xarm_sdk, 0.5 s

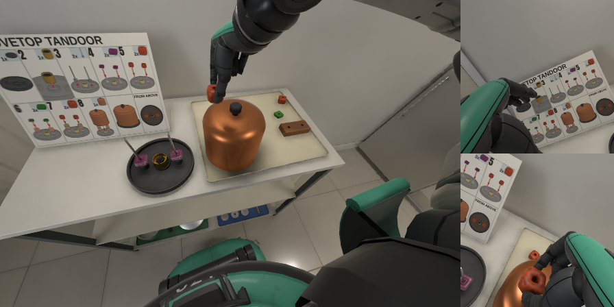R 433 -111 254, 2 22 -98, 99 -12 0, 18, tips 15 23 124, 15 67 125, 7 45 63, -10 43 56, -22 42 51. L 396 271 365, 34 -25 -91, -94 0 -35, 96, tips 15 12 123, 21 -106 124, 4 -106 125, -13 -107 122, -28 -104 102. Base. Camera 148 -28 443, 53 -24 -82, -34 -94 6
right.set_servo_cartesian([433.0, -111.2, 254.4, -179.9, -12.7, 83.2])
right.set_gripper_position(161)
right.move_thumb(15.3, 22.6, 124.2)
right.move_index(14.9, 66.5, 125.3)
right.move_middle(6.8, 45.1, 62.6)
right.move_ring(-9.7, 42.7, 56.0)
right.move_little(-22.0, 41.8, 50.7)
left.set_servo_cartesian([396.1, 271.2, 364.8, -158.9, -13.6, -95.1])
left.set_gripper_position(850)
left.move_thumb(15.1, 12.0, 123.1)
left.move_index(21.1, -105.7, 124.2)
left.move_middle(4.0, -106.3, 125.3)
left.move_ring(-12.5, -106.9, 121.6)
left.move_little(-28.1, -104.4, 102.2)
base.move(0.0, 0.0, 0.0)

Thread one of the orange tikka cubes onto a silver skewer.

right.set_servo_cartesian([445.4, -22.1, 216.3, -180.0, -13.0, 83.3])
right.set_gripper_position(28)
right.move_thumb(16.2, 32.9, 122.3)
right.move_index(17.1, 56.1, 122.7)
right.move_ring(-9.8, 42.9, 55.9)
right.move_little(-21.5, 41.4, 50.9)
left.set_servo_cartesian([395.8, 271.3, 364.9, -158.9, -13.6, -95.1])
base.move(0.0, -0.1, 0.0)
